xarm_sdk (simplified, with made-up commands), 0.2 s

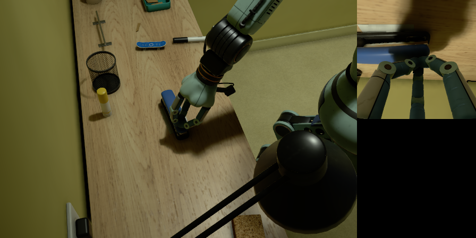R 321 433 55, 27 33 -90, -39 90 21, 0, tips 0 -1 144, 5 7 145, -5 6 148. Camera 41 890 769, 32 -51 -80, -85 -53 0
arm.set_servo_cartesian([321.3, 432.7, 55.3, 166.7, 22.0, -161.5])
arm.set_gripper_position(0)
arm.move_thumb(0.0, -1.0, 143.9)
arm.move_index(4.9, 6.6, 145.4)
arm.move_middle(-4.6, 6.3, 147.6)

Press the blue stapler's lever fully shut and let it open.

arm.set_servo_cartesian([321.8, 431.7, 59.3, 167.2, 21.5, -161.4])
arm.set_gripper_position(294)
arm.move_thumb(0.0, 25.8, 122.3)
arm.move_index(-29.2, -16.5, 109.5)
arm.move_middle(33.1, -19.0, 105.2)
